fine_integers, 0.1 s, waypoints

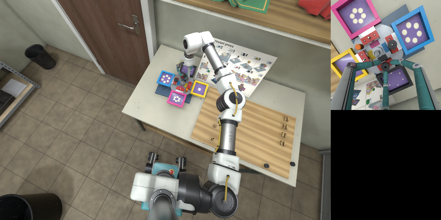R 735 -35 105, 0 0 -100, 94 34 0, 33, tips 0 -23 200, 20 11 200, -20 11 200. Base. Camera 138 4 958, 35 6 -93, 16 -99 0
73481,-3497,10475,-17980,-25717,31,3273,0,-2304,19958,1952,1105,19954,-2009,1084,19999,0,0,0

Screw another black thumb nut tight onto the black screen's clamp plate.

73526,-3495,10493,-18065,-25666,38,2312,0,-1804,19958,1452,905,19954,-1409,784,19999,-3,7,0
